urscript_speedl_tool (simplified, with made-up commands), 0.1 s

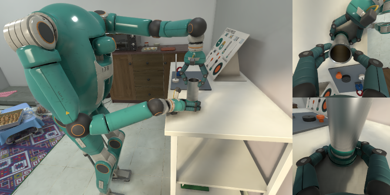R 199 409 674, 79 28 54, 59 -11 -80, 62, tips 0 -39 145, 12 37 146, -12 43 147. L 198 296 671, 0 100 -1, -90 1 43, 44, tips 0 30 145, 12 -30 146, -12 -31 146. Base. Camera 1205, -3 47 88, 100 7 0

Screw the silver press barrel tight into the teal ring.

right: speedl(in_tool([0.000, 0.000, 0.000, 0.00, 0.00, 0.00]), a=5)
right: rq_move(159)
right: set_thumb([0.000, 0.000, 0.000])
right: set_index([0.000, 0.000, 0.000])
right: set_middle([0.000, 0.000, 0.000])
left: speedl(in_tool([-0.008, 0.002, 0.007, 0.03, -0.03, 2.13]), a=5)
left: rq_move(197)
left: set_thumb([0.000, 0.000, 0.000])
left: set_index([0.000, 0.000, 0.000])
left: set_middle([0.000, 0.000, 0.000])
set_base([0.000, 0.000, 0.00])
